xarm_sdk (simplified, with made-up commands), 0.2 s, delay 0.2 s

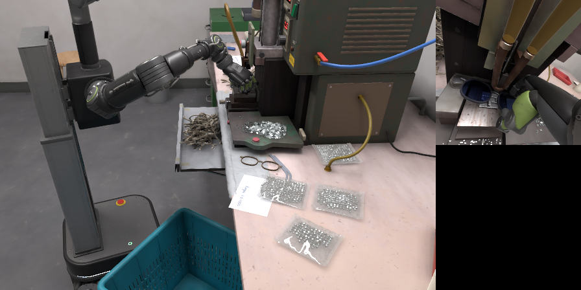R 587 -158 911, 17 17 -97, 72 -70 0, 25, tips 19 23 98, 20 77 98, 7 50 66, -12 46 60, -25 44 55. Camera 37 -1323 1488, 30 79 -54, 94 -35 0
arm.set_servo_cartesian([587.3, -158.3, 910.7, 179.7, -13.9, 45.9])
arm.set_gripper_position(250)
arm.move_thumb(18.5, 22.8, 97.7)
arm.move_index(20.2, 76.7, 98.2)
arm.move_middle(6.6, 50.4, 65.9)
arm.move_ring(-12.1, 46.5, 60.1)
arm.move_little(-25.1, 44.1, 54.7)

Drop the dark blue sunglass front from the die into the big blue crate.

arm.set_servo_cartesian([585.9, -159.5, 916.7, 179.8, -13.8, 45.9])
arm.set_gripper_position(101)
arm.move_thumb(19.6, 34.7, 93.5)
arm.move_index(21.6, 64.9, 94.7)
arm.move_middle(6.6, 50.4, 63.0)
arm.move_ring(-12.0, 46.5, 57.6)
arm.move_little(-25.3, 44.1, 52.1)
